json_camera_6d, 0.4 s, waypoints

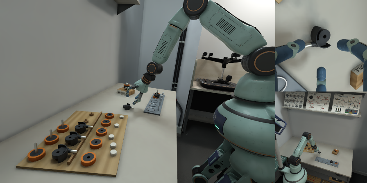R -31 47 895, -51 71 48, -24 -65 72, 60, tips 0 -38 147, 33 19 147, -33 19 146. Base. Camera 391, 9 -95 -29
{"arm": {"position": [-0.031, 0.047, 0.895], "rotation": [-0.822, -0.254, -0.509, -0.242, -0.654, 0.716], "gripper": 0.060, "thumb": [0.000, -0.038, 0.147], "index": [0.033, 0.019, 0.147], "middle": [-0.033, 0.019, 0.146]}, "base": [0.000, 0.000, 0.000]}

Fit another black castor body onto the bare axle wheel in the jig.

{"arm": {"position": [-0.054, 0.038, 0.907], "rotation": [-0.904, -0.110, -0.412, -0.337, -0.408, 0.848], "gripper": 0.060, "thumb": [0.000, -0.038, 0.147], "index": [0.033, 0.019, 0.147], "middle": [-0.033, 0.019, 0.146]}, "base": [0.000, 0.000, 0.000]}
